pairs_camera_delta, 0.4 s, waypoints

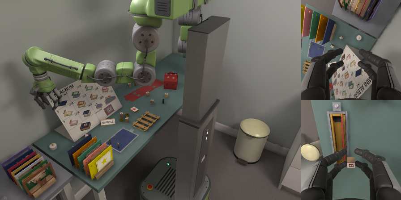R 354 -249 1855, 1 83 56, -83 -31 47, 17, tips 18 -16 147, 18 17 147, -18 17 147, -18 -17 147. L -489 26 1098, 2 82 56, -98 -9 18, 38, tips 18 27 147, 18 -27 147, -18 -27 147, -18 27 147. Base. Camera 925, -2 -83 -56

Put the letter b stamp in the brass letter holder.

R: position x=+41 y=-2 z=+2 rotation rx=+0.1 ry=+0.6 rz=-0.3 thumb thumb_x=+0 thumb_y=+0 thumb_z=+0 index index_x=+0 index_y=+0 index_z=+0 middle middle_x=+0 middle_y=-6 middle_z=-2 ring ring_x=+0 ring_y=+5 ring_z=-1 | L: position x=+0 y=+0 z=+0 grip=+1 thumb thumb_x=+0 thumb_y=+0 thumb_z=+0 index index_x=+0 index_y=+0 index_z=+0 middle middle_x=+0 middle_y=+0 middle_z=+0 ring ring_x=+0 ring_y=+0 ring_z=+0 | base forward=+0 left=+0 turn_left=+0.0
